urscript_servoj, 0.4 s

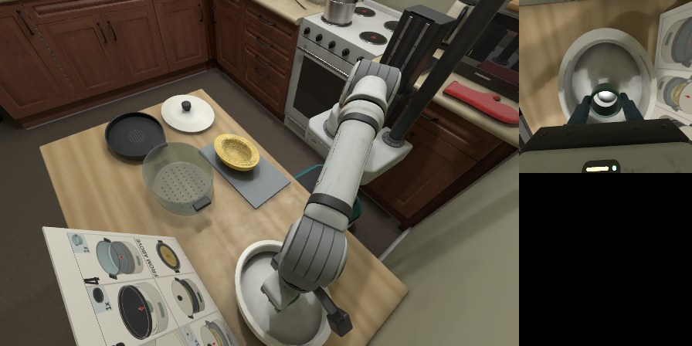R joints -30 51 49 0 80 116, 672 351 972, 0 0 -100, 100 7 0, 54. Torso joints 427. Base. Camera 808 390 1499, -39 -47 -79, -82 57 7
servoj([-0.5219, 0.8877, 0.8521, -0.0027, 1.4000, 2.0189])
rq_move(130)
set_torso([0.427])
set_base([0.000, 0.000, 0.0000])

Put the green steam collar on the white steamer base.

servoj([-0.5160, 0.9026, 0.8807, -0.0028, 1.3563, 2.0129])
rq_move(152)
set_base([0.000, 0.000, 0.0001])
